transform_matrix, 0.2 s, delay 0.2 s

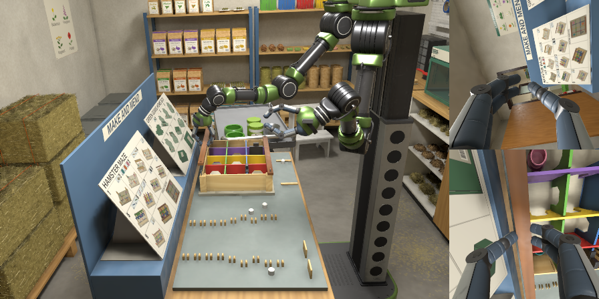R 721 -2 1041, -3 0 -100, -100 4 3, 18, tips 0 -18 145, 12 17 146, -12 17 146. L 478 511 1322, 99 -16 0, 5 33 -94, 12, tips 0 15 145, 12 -14 147, -12 -14 147. Base. Camera 598 1597 1710, 2 -91 -40, -100 0 -4
right matrix: -0.036 -0.999 -0.026 0.721 -0.999 0.036 -0.002 -0.002 0.003 0.026 -1.000 1.041; gripper: 0.018; thumb: 0.000 -0.018 0.145; index: 0.012 0.017 0.146; middle: -0.012 0.017 0.146
left matrix: -0.150 0.049 0.987 0.478 -0.932 0.327 -0.158 0.511 -0.331 -0.944 -0.004 1.322; gripper: 0.012; thumb: 0.000 0.015 0.145; index: 0.012 -0.014 0.147; middle: -0.012 -0.014 0.147
base: 0.000 0.000 0.000

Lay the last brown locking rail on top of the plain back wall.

right matrix: -0.036 -0.999 -0.027 0.721 -0.999 0.036 -0.003 -0.004 0.004 0.027 -1.000 1.022; gripper: 0.003; thumb: 0.000 0.002 0.137; index: 0.012 -0.001 0.139; middle: -0.012 -0.001 0.139
left matrix: -0.150 0.049 0.987 0.478 -0.932 0.326 -0.158 0.510 -0.330 -0.944 -0.003 1.322; thumb: 0.000 0.014 0.145; middle: -0.012 -0.015 0.146
